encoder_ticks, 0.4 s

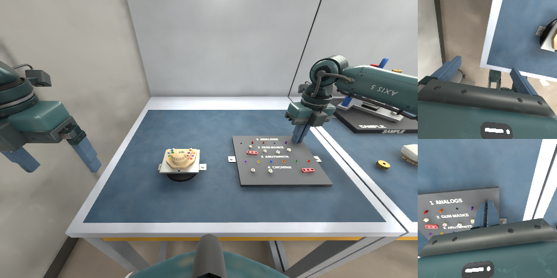R joints 98 50 -93 89 -85 93 -149, 505 -283 27, -1 0 -100, 14 -99 0, 4. L joints -8 125 26 128 -53 81 -134, 311 277 124, 0 0 -100, 0 -100 0, 110. Torso joints 274. Base. Head 0 40. Camera 114 0 352, 77 0 -64, 0 -100 0
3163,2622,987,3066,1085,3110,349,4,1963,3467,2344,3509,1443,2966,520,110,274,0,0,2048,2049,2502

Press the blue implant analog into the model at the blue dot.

3174,2621,993,3065,1092,3125,351,0,1963,3467,2344,3509,1443,2966,521,110,274,0,0,2048,2049,2502
